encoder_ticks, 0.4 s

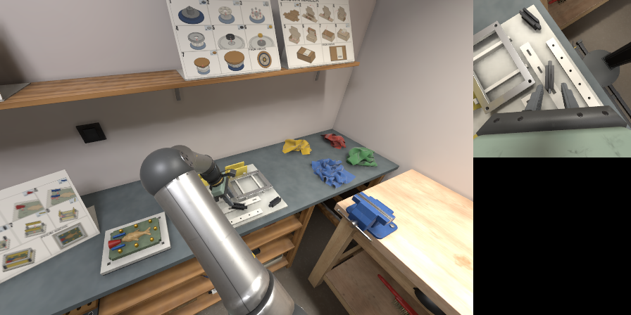R joints -28 49 -41 98 6 53 109, 532 -95 945, -22 -40 -89, -88 47 1, 36. Torso joints 578. Base. Camera 12 114 1604, 73 -33 -60, -41 -91 0
1725,2600,1580,3168,2121,2653,3288,36,578,0,0,2048

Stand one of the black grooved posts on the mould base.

1748,2624,1569,3150,2133,2675,3311,36,579,0,0,2048
